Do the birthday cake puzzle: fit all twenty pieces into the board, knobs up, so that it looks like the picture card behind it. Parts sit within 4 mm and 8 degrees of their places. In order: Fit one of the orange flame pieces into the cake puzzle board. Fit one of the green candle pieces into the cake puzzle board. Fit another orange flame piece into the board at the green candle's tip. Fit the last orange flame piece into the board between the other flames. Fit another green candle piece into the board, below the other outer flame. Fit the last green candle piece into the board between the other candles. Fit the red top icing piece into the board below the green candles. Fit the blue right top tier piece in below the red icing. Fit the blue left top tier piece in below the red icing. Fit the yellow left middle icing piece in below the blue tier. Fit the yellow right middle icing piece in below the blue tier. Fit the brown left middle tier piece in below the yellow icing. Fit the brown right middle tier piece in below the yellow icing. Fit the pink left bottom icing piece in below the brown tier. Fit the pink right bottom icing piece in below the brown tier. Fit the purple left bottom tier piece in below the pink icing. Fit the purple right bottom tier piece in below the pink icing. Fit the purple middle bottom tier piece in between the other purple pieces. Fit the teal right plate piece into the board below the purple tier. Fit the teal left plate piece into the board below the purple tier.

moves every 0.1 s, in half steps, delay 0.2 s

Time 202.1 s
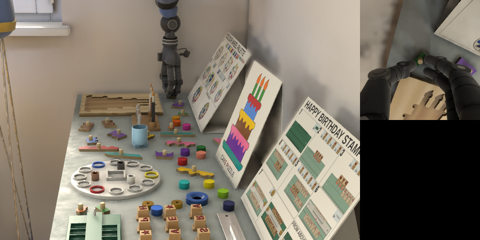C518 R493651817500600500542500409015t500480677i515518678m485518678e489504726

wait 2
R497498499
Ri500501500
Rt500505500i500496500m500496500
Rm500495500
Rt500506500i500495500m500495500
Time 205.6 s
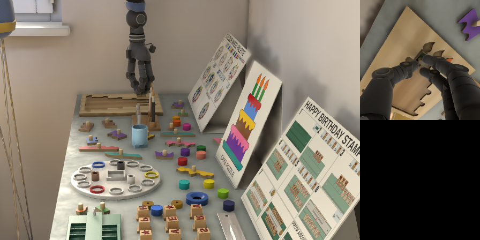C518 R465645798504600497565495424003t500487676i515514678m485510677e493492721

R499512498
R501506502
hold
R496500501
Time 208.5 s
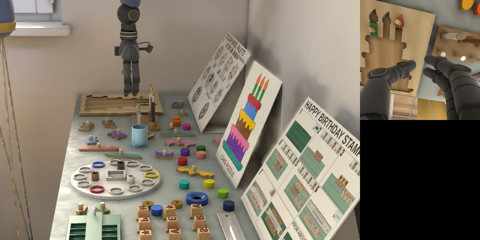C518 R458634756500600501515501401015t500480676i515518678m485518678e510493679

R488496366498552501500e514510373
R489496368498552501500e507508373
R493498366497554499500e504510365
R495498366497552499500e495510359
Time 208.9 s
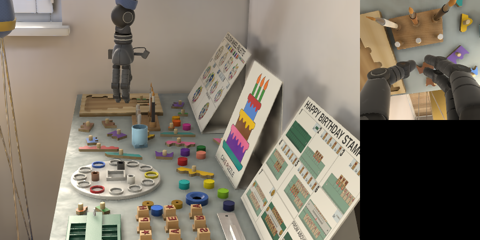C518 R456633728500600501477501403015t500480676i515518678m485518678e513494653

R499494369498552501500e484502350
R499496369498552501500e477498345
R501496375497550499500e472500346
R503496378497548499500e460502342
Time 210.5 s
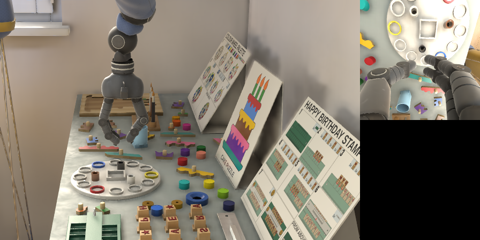C518 R466634631499600501400499500015t500480676i515518678m485518678e457496536

R525502404499540498500
R521500426499530498500
R512498456497518499500
hold
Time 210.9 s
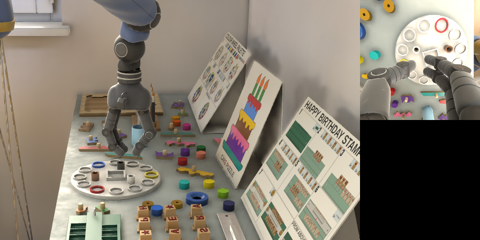C518 R472635610500600501404499528015t500480676i515518678m485518678e435498522

R500498500
hold
hold
B500500492
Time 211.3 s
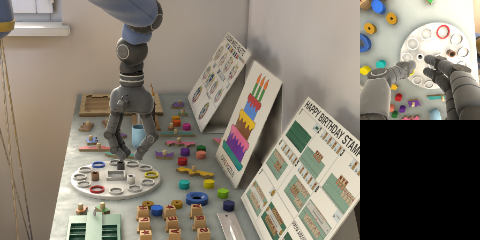C518 R473635608500600500405500531015t500480676i515518678m485518678e434498521

B500500477
B500500459
B500500446
B500500440
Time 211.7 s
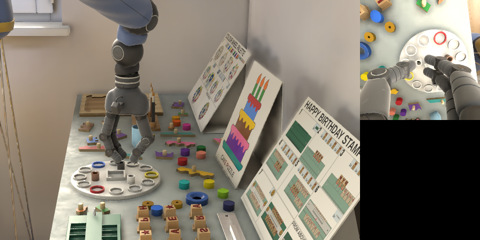C518 R469635602499600500406500535015t500480676i515518678m485518678e429498519

B500500442
B500501452
B500501468
hold
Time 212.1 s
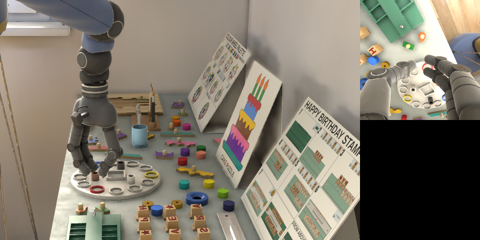C518 R450635579500600500414500551015t500480676i515518678m485518678e393498503

hold
hold
hold
hold
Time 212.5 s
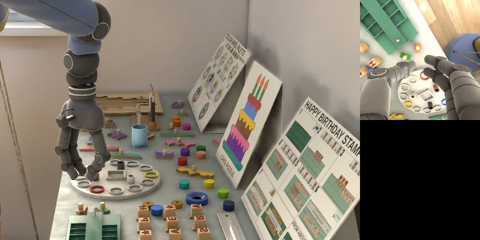C518 R448635576500600500416500554015t500480676i515518678m485518678e389498502

hold
hold
hold
R501512502
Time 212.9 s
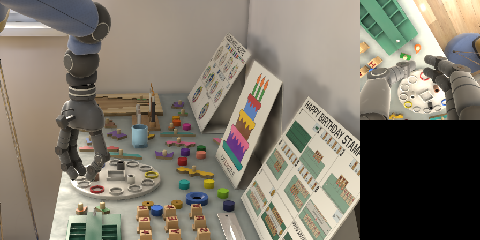C518 R448635576500600500416500554015t500480676i515518678m485518678e389498502

R501528502
R502536503
R502530503
R499516503
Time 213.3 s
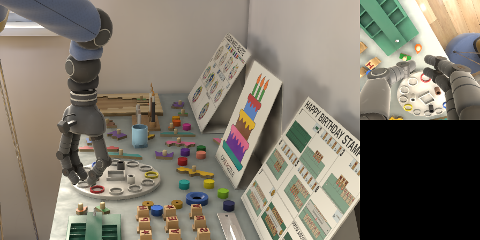C518 R448639576499600500416500554015t500480676i515518678m485518678e391498502

R497504502
hold
hold
hold
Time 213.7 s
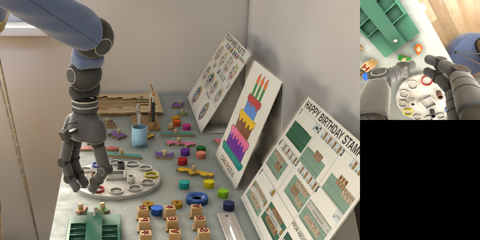C518 R449643577500600500415500553015t500480676i515518678m485518678e395498503

R495508484
R490518471
R490526473501502497500
R494528487
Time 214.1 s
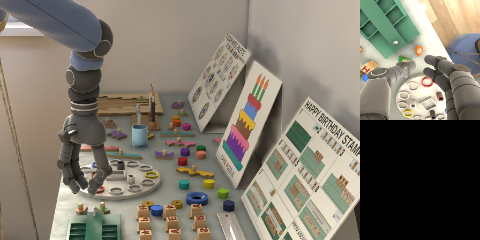C518 R448645573499600500415500553015t500480676i515518678m485518678e393498503

R498526497
R498518501
R498508501
R497502502500500500500
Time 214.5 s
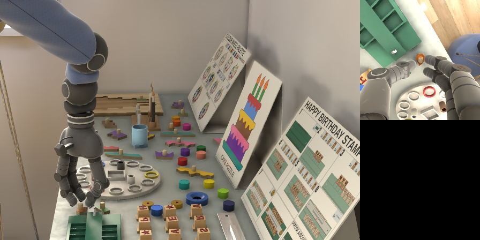C518 R448650572500600500416500554015t500480676i515518678m485518678e394498503

hold
hold
R498496501t500503500i500496500m500496500
Rt500504500i500495500m500495500
Rt500504500i500495500m500495500
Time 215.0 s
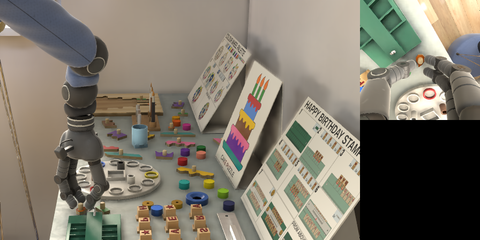C518 R447651572500600500416500554015t500480676i515518678m485518678e394498503

Rt500504500i500495500m500495500
Rt500504500i500495500m500495500
Rt500499500i500499500m500495500
Rt500501500i500498499m500499500
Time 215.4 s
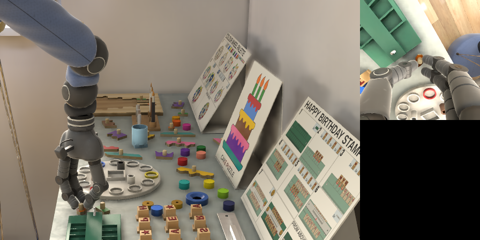C518 R448651572500600500416500554005t500485676i515513679m485512678e394498503

Rt500502499i500497498m500500499
R498496501i500497499
R498486501t500503499
R497474502
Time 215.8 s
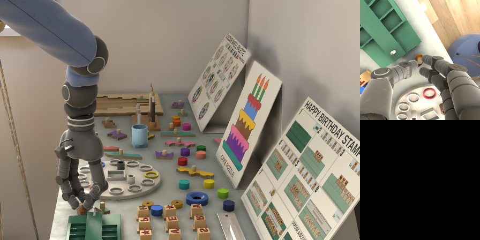C518 R448651572500600500416500554003t500485677i515513678m485510678e394498503

R497454509
R495440522
R492444560
R487458600
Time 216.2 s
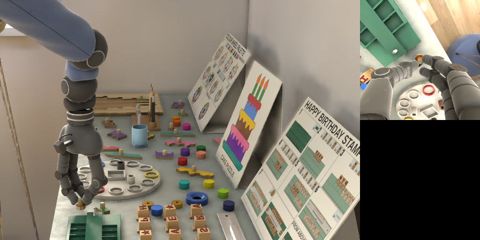C518 R447645573501600500416500554003t500486676i515513679m485510677e389498502

R488472623
R488478630e619516541
R487482629e626520549
R486484631
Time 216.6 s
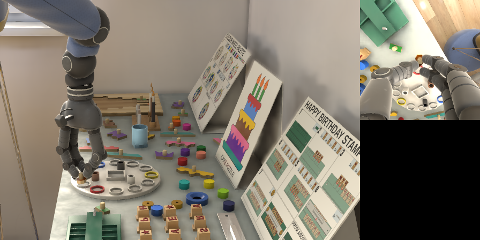C518 R445637593501600500416501554003t500486676i515513679m485510677e409499508

R490486626
R492492615
R496496613500504500500
R497496612500512500500e623522599
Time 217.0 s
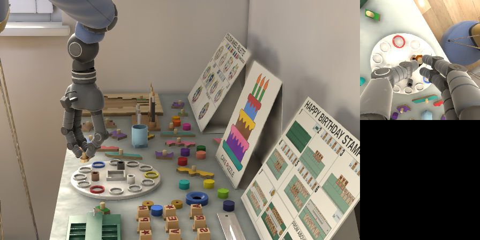C518 R443635615501600500416501554003t500486676i515513679m485510677e431503519

R497496608500518500500e615516604
R499496597500520500500e602502603
R499496589501522502500e582502595
R503496592501524502500e574506597
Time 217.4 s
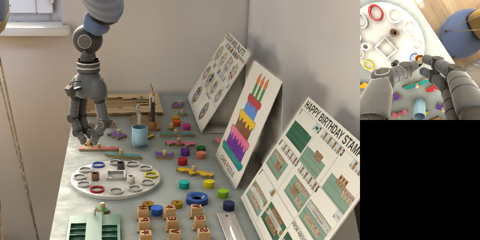C518 R443634638501600500420501560003t500486676i515513679m485510677e459508541

R502496602500526500500e576514611
R504496615500528500500e576516629
R508496624500530500500e571512633
R511498629502532499500e560512638
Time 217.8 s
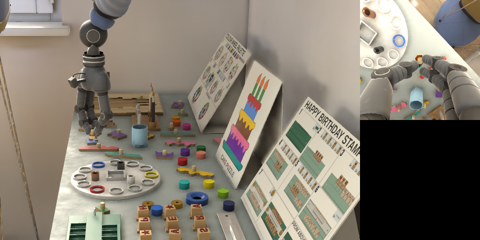C518 R444634658500600500432500573003t500486676i515513679m485510677e478509565

R513496628502532499500
R512496627502532499500
R515496627500532500500
R516496626500532500500e525508620
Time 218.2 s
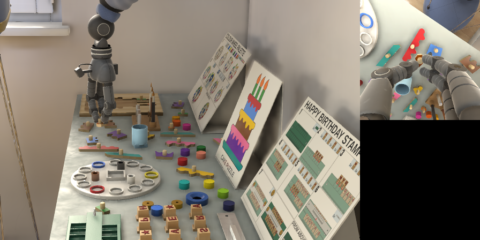C518 R446634687500600500452500588003t500486676i515513679m485510677e494512602

R522496627501534497500e520504617
R523496629501534497500e517490616
R525496628502532499500e513466621
R526496627502532499500e507468615
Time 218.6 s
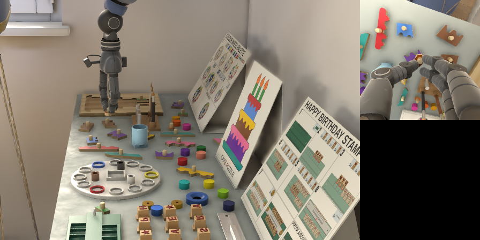C518 R450633710500600499472501596003t500486676i515513679m485510677e498513622

R528496623502532499500e500476605
R528498623502528499500e494492600
R533498622502516499500e491496595
R534502624
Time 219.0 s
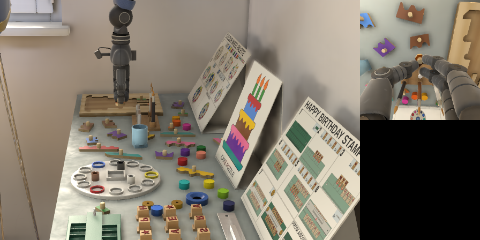C518 R456633740500600499498501600003t500486676i515513679m485510677e499507654

R536508623
R537514622
R538516619e474512594
R541514619
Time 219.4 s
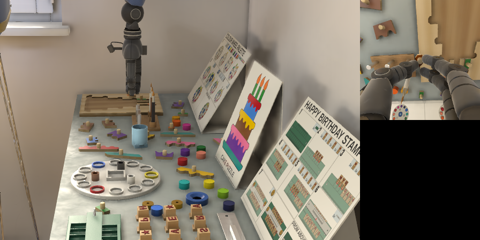C518 R464634765499600499502501600003t500486676i515513679m485510677e495509674

R542514618
R542516611
R535520585
R520522556
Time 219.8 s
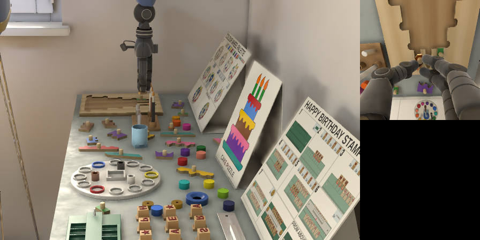C518 R472638790499600499502501600003t500486676i515513679m485510677e488512694

R509516525
hold
hold
hold
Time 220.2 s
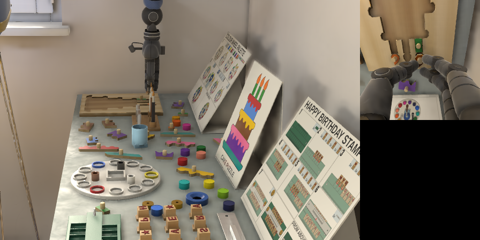C518 R477642800499600499502501600003t500486676i515513679m485510677e485514701

hold
hold
R499498498
hold
hold
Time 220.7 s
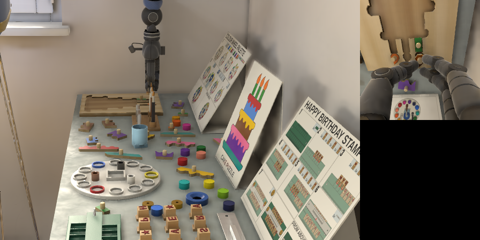C518 R477642800500600500502500600003t500486676i515513679m485510677e485514700

hold
R499508496505498504500e506506487
R499516496510496508500
R501520494
R499518498
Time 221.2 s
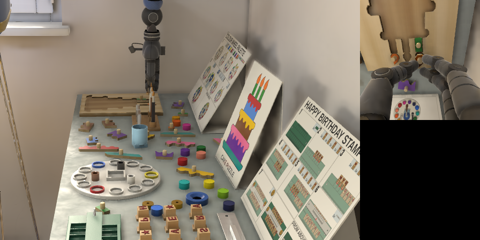C518 R477642800499600501502499600003t500486676i515513679m485510677e485514699

R498516501
R497514502
R497510499502500499500
R497506499
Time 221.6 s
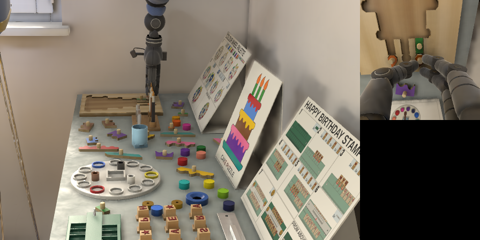C518 R477647799496600505500496600003t500486676i515513679m485510677e486517696

R499502498
hold
hold
hold
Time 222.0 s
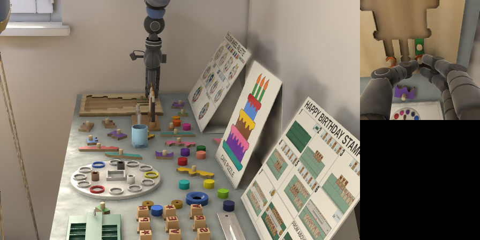C518 R477649799497600505500495600003t500486676i515513679m485510677e486519696

Rt500501500i500498499
Rt500501500i500499500
Rt500498500i500502500m500502500
Rt500497500i500503500m500503500
Rt500495500i500504500m500505500
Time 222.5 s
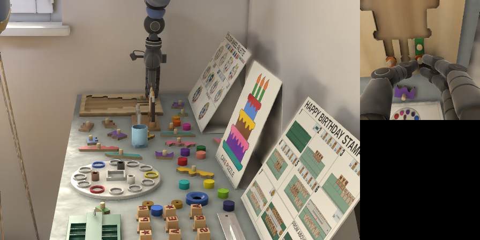C518 R477649799497600505500495600003t500486677i515513679m485510677e486519696

Rt500496500i500505500m500506501
Rm500505501
R498498501i500501499
Rm500502500
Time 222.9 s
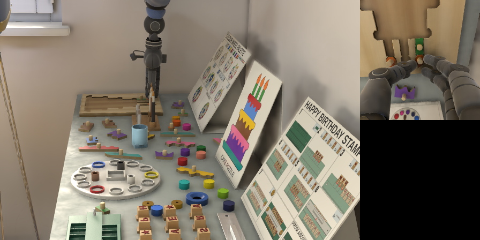C518 R477649799497600505500495600012t500481677i515517679m485514677e486519696

hold
R497492499m500501500
R497482499
R505470497500494500500
